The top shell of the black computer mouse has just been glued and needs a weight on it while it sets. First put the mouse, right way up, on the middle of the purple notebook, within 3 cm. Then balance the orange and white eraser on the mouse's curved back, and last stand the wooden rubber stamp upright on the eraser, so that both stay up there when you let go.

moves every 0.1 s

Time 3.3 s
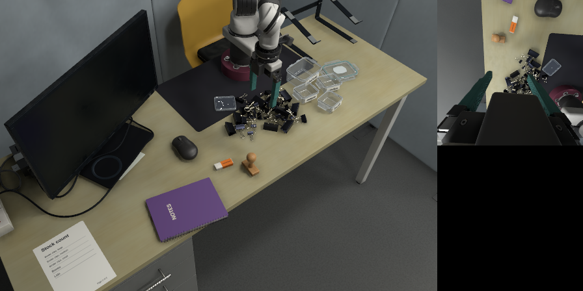C550 R529701466500600500442500582080

hold
R494504499500503501500
R485511497499507502500
R478516495498512503500
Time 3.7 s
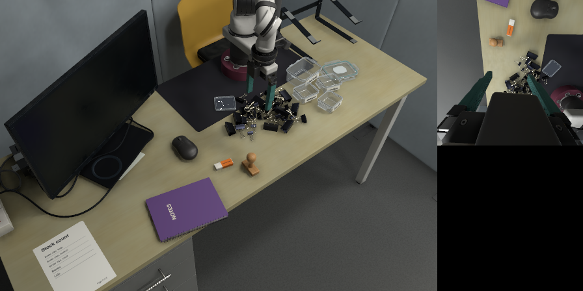C550 R525704466498600499448500585080

R475519494498516503500
R474519494498518504500
R476517495498518505500
R477516496498518505500
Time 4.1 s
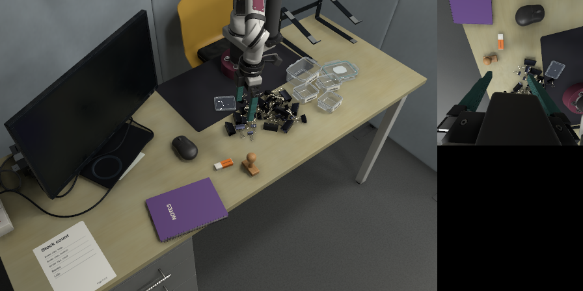C550 R514712463492600498472500596080

R478515496498518506500
R479514496499518506500
R480513496499518505500
R480514497499518505500
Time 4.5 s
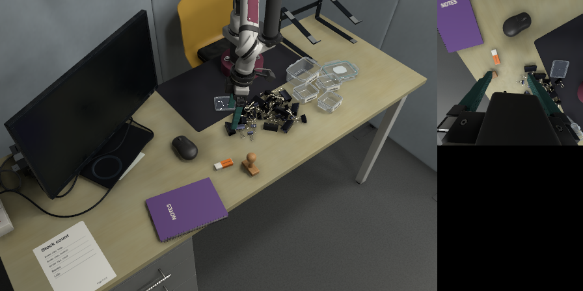C550 R505718462485599500498500600080

R481514497499518506500
R481513497500518506500
R481513497501517505500
R481513497501517505500
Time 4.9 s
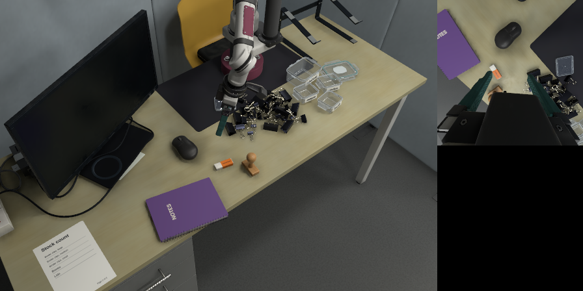C550 R497724461478597506524499597080

R481513498501518505500
R481513498501518505500
R481514497501518505500
R480515497502518505500
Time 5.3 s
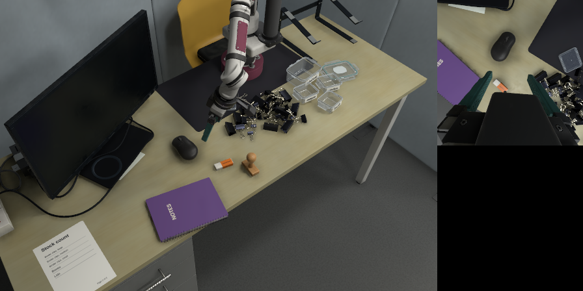C550 R489730460474596515550500587080

R480515498502518505500
R479515498503517504500
R478516497503517504500
R477518496502516504500
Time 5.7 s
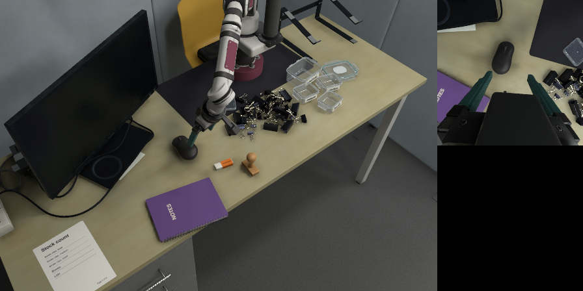C550 R480737459475593527571499571080

R476518496502515504500
R480515497502512503500
R486511498501507502500
R492506498500503501500
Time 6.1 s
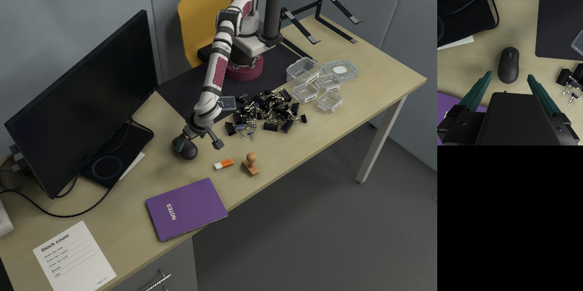C550 R473742458476591533581500559080

R496503498
R498501499500500500500
hold
hold
R500501500
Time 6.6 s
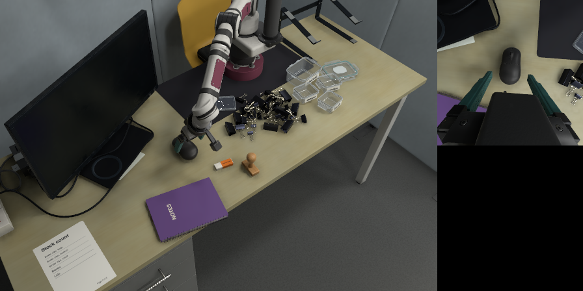C550 R472743457476591533581500559080

R499508503
R497515505500501500500
R495520506
R495522507500501500500
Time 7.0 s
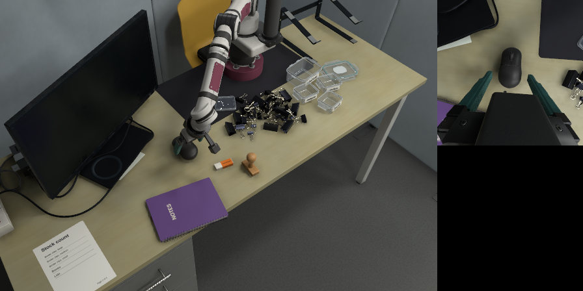C550 R471748459477591533581500558080

R495520507
R496516505
R497511503
R498507502
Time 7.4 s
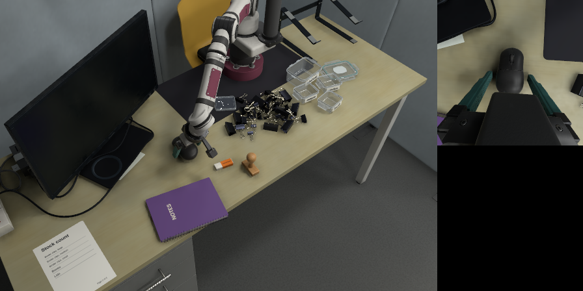C550 R469755462477591534582500557080

R499504501
hold
hold
R500499500500500500478
hold
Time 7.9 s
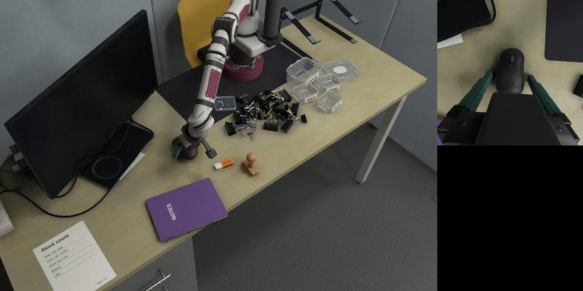C550 R469756462477591534582500558080

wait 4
R500500500500500500494
hold
hold
R500489499500499500500
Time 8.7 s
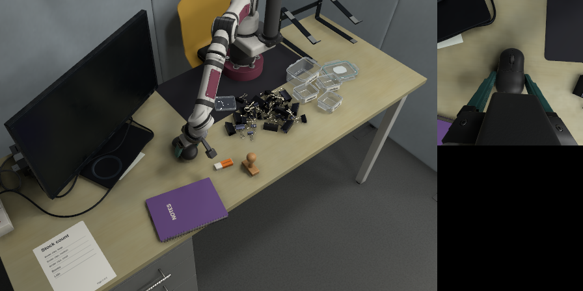C550 R469756462477591534582500558063

R500478498500496500500
R500475495500490500500
R500476491500485500500
R500481487500482500500
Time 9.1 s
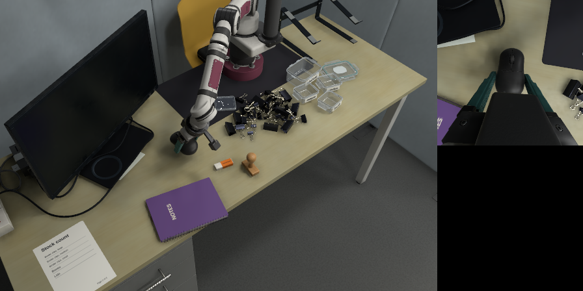C550 R469747460473592530573500568063

R500486484500481500500
R500490483500481501500
R500492483500481501500
R500495482500481500500
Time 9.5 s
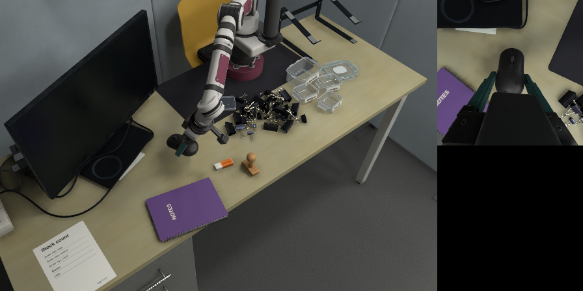C550 R469742453465591521552500586063

R500497482500482500500
R500498483500482500500
R501498483500481500500
R501499483499481500500
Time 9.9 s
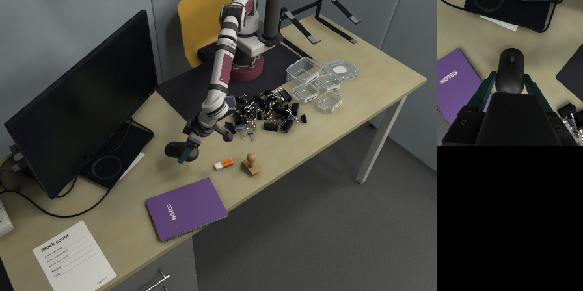C550 R469741445461591511527499596063

R501500483499481500500
R501500484500481500500
R502500484500481500500
R502500483499481500500
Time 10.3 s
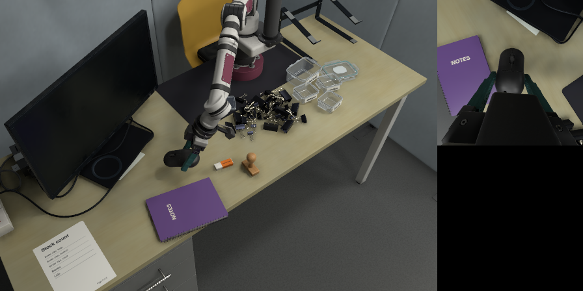C550 R469741439459591500499499600063

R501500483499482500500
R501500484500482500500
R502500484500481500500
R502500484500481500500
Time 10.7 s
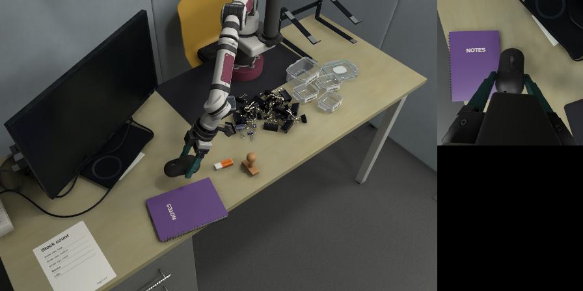C550 R470741431461591489471500596063

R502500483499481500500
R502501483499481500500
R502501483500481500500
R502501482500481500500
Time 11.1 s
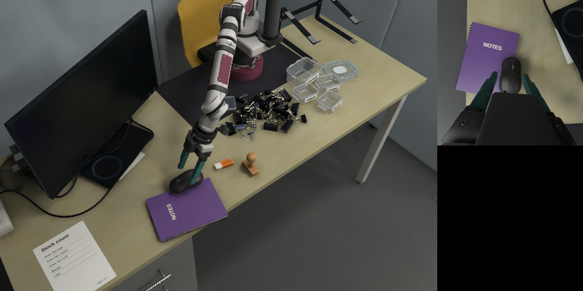C550 R471742424465591478446499584057

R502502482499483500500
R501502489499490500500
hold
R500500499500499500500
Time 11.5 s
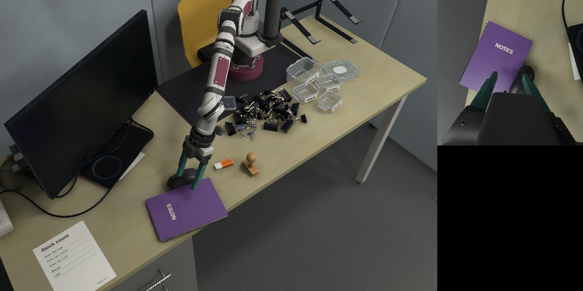C550 R471742420469591473433500575057

hold
hold
R498500507500506500523
R495500513500511500500
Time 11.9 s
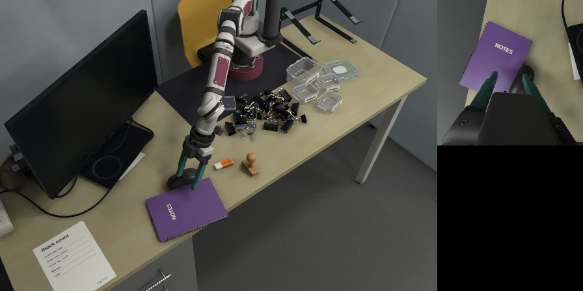C550 R471742420469591474435500576057

R494501515500514500500
R495502515500516500500
R496504515500516500500
R495506514500515500500
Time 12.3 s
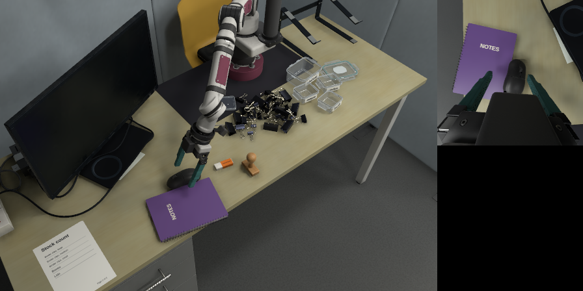C550 R469743427464591481453500588080

R496513511500511500500
R497519508501507500500
R498519506
R498515505500501500500
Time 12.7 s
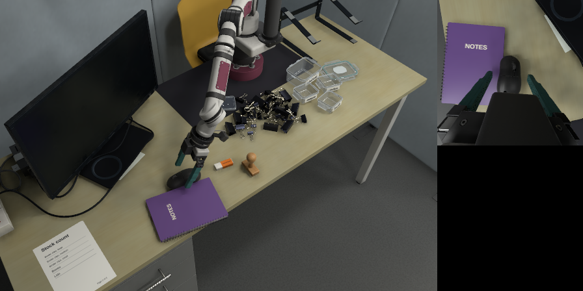C550 R467750431462591486464500593080

R497509509
R495504514
R494502516
R494502517
